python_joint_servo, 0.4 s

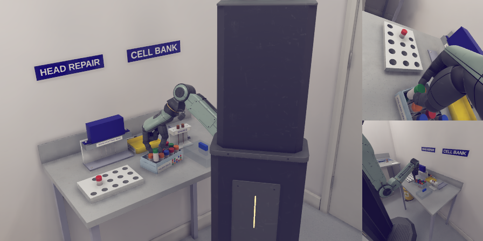R joints -58 0 118 26 -89 -38, 222 420 105, 0 2 -100, -22 98 2, 8, tips 20 37 148, 21 74 150, 9 54 76, -13 52 67. Torso joints 697. Base. Camera -1081 -27 821, 89 23 -40, 23 -97 -4
arm.servo_j([-1.012, -0.004, 2.067, 0.446, -1.558, -0.667])
arm.gripper.move(0.008)
arm.move_thumb(0.020, 0.037, 0.148)
arm.move_index(0.021, 0.074, 0.150)
arm.move_middle(0.009, 0.054, 0.076)
arm.move_ring(-0.013, 0.052, 0.067)
torso.move(0.697)
base.move(0.000, 0.000, 0.000)

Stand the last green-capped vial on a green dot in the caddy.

arm.servo_j([-1.012, -0.033, 2.002, 0.448, -1.472, -0.708])
arm.gripper.move(0.000)
arm.move_thumb(0.021, 0.046, 0.146)
arm.move_index(0.023, 0.065, 0.148)
arm.move_middle(0.009, 0.053, 0.076)
